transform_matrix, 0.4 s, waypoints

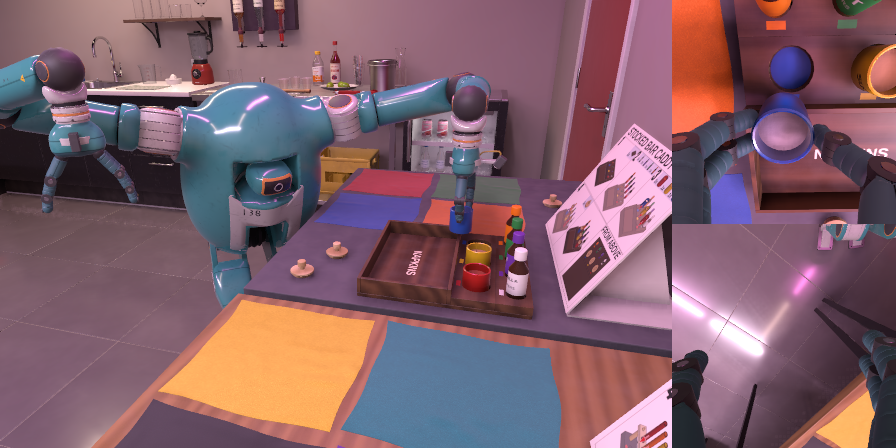R 329 -380 192, 0 0 -100, 0 100 0, 126, tips 0 -75 146, 12 74 147, -12 74 147. L 472 359 96, 0 0 -100, 73 -68 0, 42, tips 0 30 145, 12 -29 146, -12 -29 147. Base. Camera 1298 -259 485, -86 33 -38, 37 93 -2
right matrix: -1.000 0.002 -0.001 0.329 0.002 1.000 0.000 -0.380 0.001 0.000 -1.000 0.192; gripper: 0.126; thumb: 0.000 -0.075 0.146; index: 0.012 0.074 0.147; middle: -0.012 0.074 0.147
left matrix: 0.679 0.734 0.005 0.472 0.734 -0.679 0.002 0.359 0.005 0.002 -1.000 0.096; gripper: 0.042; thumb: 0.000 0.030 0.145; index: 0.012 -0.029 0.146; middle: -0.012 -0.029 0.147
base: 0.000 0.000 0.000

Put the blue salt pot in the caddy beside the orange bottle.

right matrix: -1.000 0.002 0.000 0.328 0.002 1.000 0.001 -0.380 0.000 0.001 -1.000 0.192
left matrix: 0.685 0.729 0.004 0.476 0.729 -0.685 0.003 0.355 0.005 0.001 -1.000 0.096; gripper: 0.027; thumb: 0.000 0.017 0.142; index: 0.012 -0.019 0.144; middle: -0.012 -0.019 0.144
